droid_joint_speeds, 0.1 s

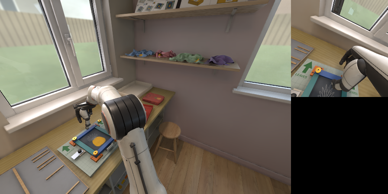R joints 9 21 89 20 49 -48, 733 11 909, -4 20 -98, 98 19 0, 43, tips 22 20 176, 22 107 170, 9 62 106, -14 57 94, -30 56 84. Torso joints 359. Base. Camera 8 95 1452, 64 -59 -49, -68 -73 0

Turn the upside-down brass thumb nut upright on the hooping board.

[0.18, 0.15, -0.17, 0.23, 0.22, -0.14, 0.77, 0.011, 0.046, -0.077, 0.001, -0.044, 0.003, 0.000, 0.000, 0.000, 0.000, 0.000, 0.000, 0.000, 0.000, 0.000, 0.000, 0.000, 0.000, 0.00]
